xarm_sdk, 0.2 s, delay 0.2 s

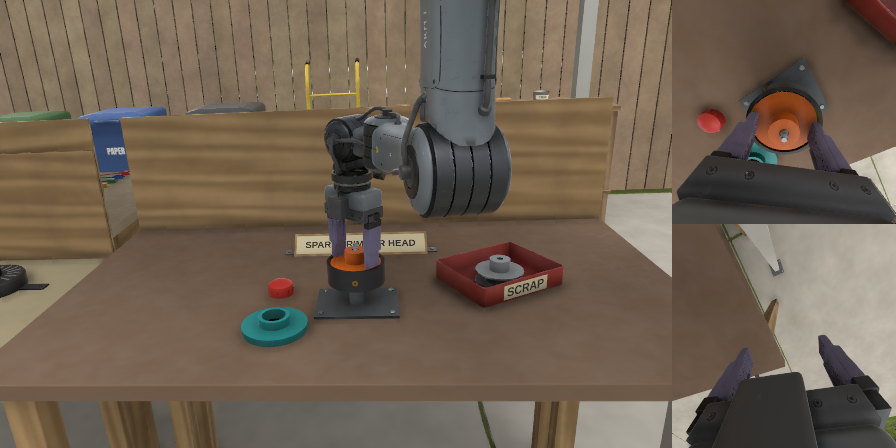R 315 -233 129, 0 0 -100, 0 -100 0, 94. L 309 421 100, 0 0 -100, -53 -85 0, 70. Base. Camera -546 221 467, 91 25 -33, 24 -97 -5
right.set_servo_cartesian([315.4, -232.6, 129.2, -180.0, 0.0, 0.0])
right.set_gripper_position(850)
left.set_servo_cartesian([308.8, 421.4, 100.0, -179.9, 0.3, -31.8])
left.set_gripper_position(633)
base.move(0.0, 0.0, 0.0)

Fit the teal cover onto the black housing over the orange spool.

right.set_servo_cartesian([315.4, -232.7, 129.5, -180.0, 0.0, 0.0])
left.set_servo_cartesian([309.1, 421.2, 110.7, -179.9, 0.3, -31.8])
left.set_gripper_position(662)
base.move(0.1, -0.1, 0.0)
